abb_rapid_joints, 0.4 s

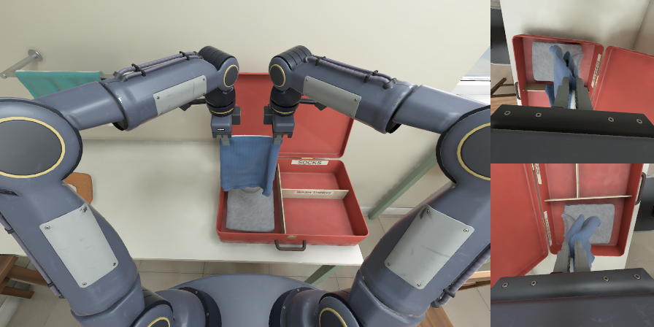R joints -11 26 22 83 -32 78 -52, 487 -91 364, 14 0 -99, -99 0 -14, 7. L joints -22 28 12 80 -27 78 -51, 487 57 363, 13 0 -99, 99 0 13, 9. Torso joints 547. Base. Head 0 50. Camera 50 1 776, 64 0 -77, 0 -100 0
T_ROB_R: MoveAbsJ [-11.0,25.9,22.2,82.8,-31.6,78.4,-52.2], vmax, fine, tool0;
T_ROB_R: g_MoveTo 7.0;
T_ROB_L: MoveAbsJ [-22.0,28.4,11.8,80.2,-27.4,77.8,-51.4], vmax, fine, tool0;
T_ROB_L: g_MoveTo 9.4;
Set_torso [547.1];
Set_base [0.0,0.0,0.0];
Set_head [0.0,50.1];

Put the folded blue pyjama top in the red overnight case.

T_ROB_R: MoveAbsJ [-10.7,27.0,21.6,82.8,-33.5,75.2,-52.2], vmax, fine, tool0;
T_ROB_R: g_MoveTo 4.7;
T_ROB_L: MoveAbsJ [-21.7,29.5,11.3,80.1,-29.1,74.6,-51.4], vmax, fine, tool0;
T_ROB_L: g_MoveTo 4.8;
Set_base [0.0,-0.1,0.0];
Set_head [-0.2,50.0];
